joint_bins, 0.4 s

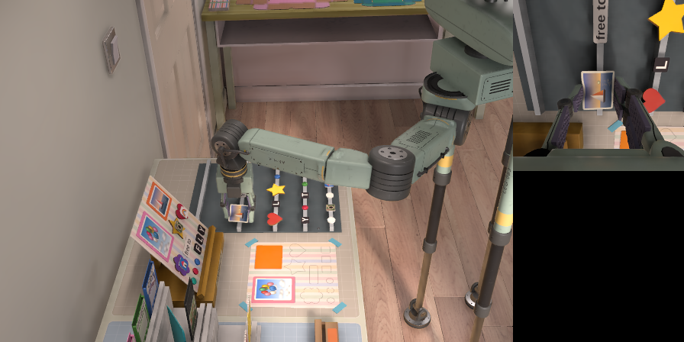R joints -43 101 89 90 72 87 65, 769 -51 27, -5 -13 -99, -93 37 0, 48. Torso joints 558. Base. Camera 1050 1100 1031, -22 -77 -60, -95 32 -6

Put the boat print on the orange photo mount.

144 147 144 142 152 133 101 102 128 128 128 128
